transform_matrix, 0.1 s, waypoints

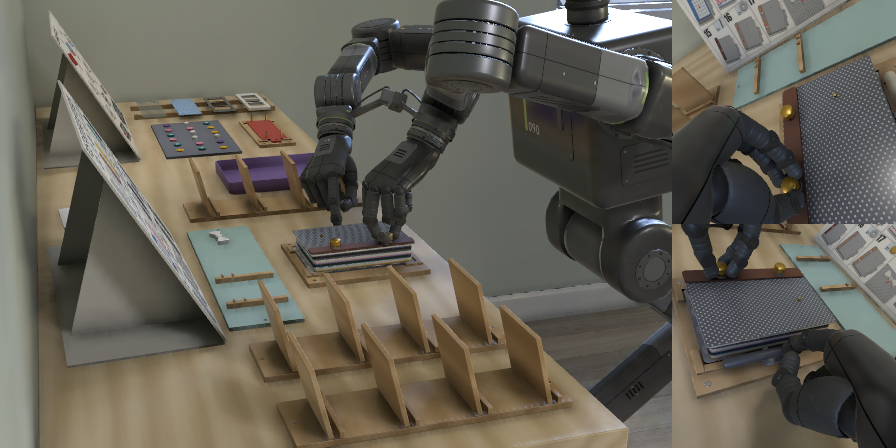R 379 -133 17, -21 24 -95, 70 72 3, 0, tips 32 78 94, 29 110 122, 5 40 64, -10 37 59, -22 38 55. L 372 33 49, 0 0 -100, -94 -33 0, 7, tips 16 -35 124, 23 -56 125, 6 -57 125, -10 -40 62, -21 -39 56. Base. Camera 825 1296 531, -27 -90 -33, -96 29 0
right matrix: -0.686 0.697 -0.208 0.379 0.656 0.716 0.239 -0.133 0.315 0.028 -0.949 0.017; gripper: 0.000; thumb: 0.032 0.078 0.094; index: 0.029 0.110 0.122; middle: 0.005 0.040 0.064; ring: -0.010 0.037 0.059; little: -0.022 0.038 0.055
left matrix: 0.331 -0.944 0.002 0.372 -0.944 -0.331 0.001 0.033 -0.001 -0.002 -1.000 0.049; gripper: 0.007; thumb: 0.016 -0.035 0.124; index: 0.023 -0.056 0.125; middle: 0.006 -0.057 0.125; ring: -0.010 -0.040 0.062; little: -0.021 -0.039 0.056
base: 0.000 0.000 0.000

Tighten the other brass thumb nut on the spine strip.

right matrix: -0.685 0.694 -0.221 0.379 0.658 0.720 0.221 -0.132 0.313 0.006 -0.950 0.013; index: 0.030 0.113 0.120
left matrix: -0.094 -0.996 0.001 0.372 -0.996 0.094 0.004 0.034 -0.004 -0.001 -1.000 0.048; gripper: 0.000; thumb: 0.017 -0.056 0.116; index: 0.021 -0.045 0.121; middle: 0.006 -0.047 0.120; ring: -0.010 -0.040 0.058; little: -0.021 -0.039 0.053
